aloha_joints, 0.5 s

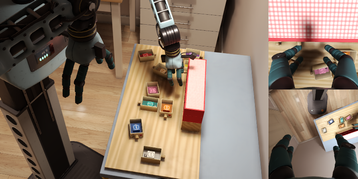R joints 132 37 -93 113 130 -98 -13, 335 -93 1312, 0 0 -100, 0 100 0, 112, tips 19 -66 131, 19 66 131, -19 66 131, -19 -66 131. L joints 64 87 -105 116 -126 49 -23, 360 407 892, 20 8 -98, 38 -92 0, 58, tips 19 37 131, 19 -37 131, -19 -37 131, -19 37 131. Torso joints 830. Base. Camera 718 -492 1873, -36 56 -74, 85 53 -1
[1.125, 1.519, -1.840, 2.021, -2.201, 0.854, -0.397, 0.52, 0.019, 0.037, 0.131, 0.019, -0.037, 0.131, -0.019, -0.037, 0.131, -0.019, 0.037, 0.131, 2.298, 0.653, -1.616, 1.964, 2.261, -1.710, -0.224, 1.00, 0.019, -0.066, 0.131, 0.019, 0.066, 0.131, -0.019, 0.066, 0.131, -0.019, -0.066, 0.131, 0.830, 0.000, 0.000, 0.000]

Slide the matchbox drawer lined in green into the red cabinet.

[1.079, 1.599, -1.857, 2.081, -2.144, 0.771, -0.902, 0.54, 0.019, 0.037, 0.131, 0.019, -0.038, 0.131, -0.019, -0.038, 0.131, -0.019, 0.038, 0.131, 2.299, 0.654, -1.616, 1.966, 2.262, -1.710, -0.222, 1.00, 0.019, -0.066, 0.131, 0.019, 0.066, 0.131, -0.019, 0.066, 0.131, -0.019, -0.066, 0.131, 0.830, 0.000, 0.000, 0.000]
